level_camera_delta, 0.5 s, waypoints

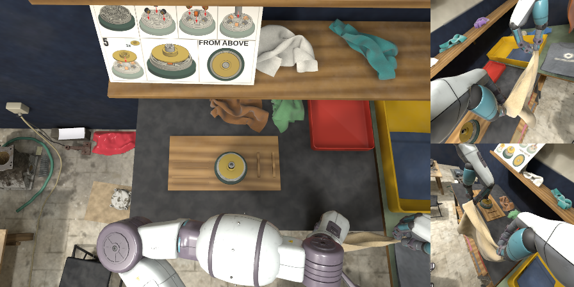R 520 865 -39, -1 99 -17, -57 13 81, 0, tips 25 55 153, 30 75 154, 6 62 154. L 298 890 -32, 0 99 -17, -57 -14 -81, 0, tips 18 -49 153, 31 -63 155, 6 -59 153. Base. Camera 1209, 0 97 26, 100 0 0

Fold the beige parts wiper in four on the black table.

R537509485492495500500t498514494i500493498m501495497 L536530479492500499500t505481493i498515494m500502499 B500500500
